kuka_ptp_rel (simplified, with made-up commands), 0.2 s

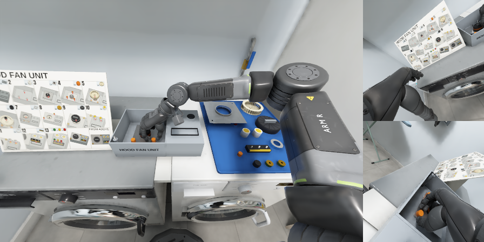R joints 117 36 -113 101 121 -41 -29, 482 -47 47, 0 0 -100, 18 98 1, 21, tips 15 29 125, 23 64 126, 6 65 126, -10 40 64, -21 39 58. L joints 126 100 -76 123 97 -92 20, 331 422 204, 0 0 -100, -100 9 0, 96, tips 15 12 123, 21 -106 124, 4 -106 125, -13 -107 122, -28 -104 102. Torso joints 202. Base. Head -20 35. Camera 143 -29 443, 68 -28 -67, -34 -94 5

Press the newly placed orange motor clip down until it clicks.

R: PTP_REL {A1 0.30, A2 -0.28, A3 0.23, A4 -0.30, A5 0.44, A6 -0.42, A7 0.07}
R: GRIP(8.0)
R: SET_thumb({thumb_x 0.0, thumb_y 5.0, thumb_z 0.0})
R: SET_index({index_x 0.0, index_y -4.9, index_z 0.0})
R: SET_middle({middle_x 0.0, middle_y -4.5, middle_z 0.0})
R: SET_ring({ring_x 0.0, ring_y -0.2, ring_z 1.0})
R: SET_little({little_x -0.2, little_y 0.3, little_z 0.9})
L: PTP_REL {A1 -1.47, A2 0.14, A3 0.88, A4 0.10, A5 -0.04, A6 0.53, A7 -0.05}
SET_torso({t1 1.3})
